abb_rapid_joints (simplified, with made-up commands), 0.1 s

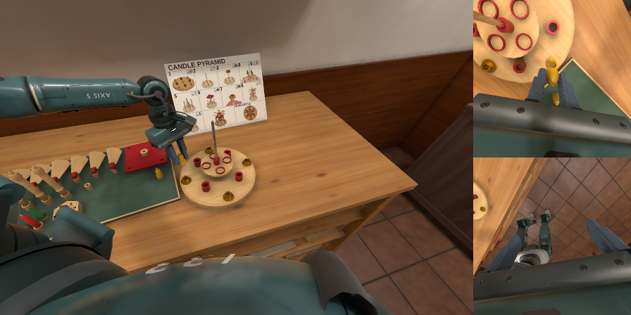R joints -16 142 42 83 -40 107 -151, 387 -286 534, 0 0 -100, 0 -100 0, 110. L joints 99 72 -112 104 -80 74 -76, 411 346 136, -6 -17 -98, -97 26 1, 22. Torso joints 447. Base. Head 23 46. Camera 104 31 556, 64 27 -72, 39 -92 0
T_ROB_R: MoveAbsJ [-15.5,142.0,42.4,83.4,-40.3,106.7,-151.5], v10, fine, tool0;
T_ROB_R: g_MoveTo 110.0;
T_ROB_L: MoveAbsJ [98.9,71.7,-112.0,103.9,-80.1,74.1,-76.1], v10, fine, tool0;
T_ROB_L: g_MoveTo 21.9;
Set_torso [447.2];
Set_base [0.0,0.0,0.0];
Set_head [22.8,45.9];

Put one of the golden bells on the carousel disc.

T_ROB_R: MoveAbsJ [-15.6,142.0,42.4,83.3,-40.3,106.8,-151.5], v10, fine, tool0;
T_ROB_L: MoveAbsJ [97.5,60.8,-109.8,93.9,-77.1,74.3,-76.0], v500, fine, tool0;
T_ROB_L: g_MoveTo 17.1;
Set_head [22.7,45.8];
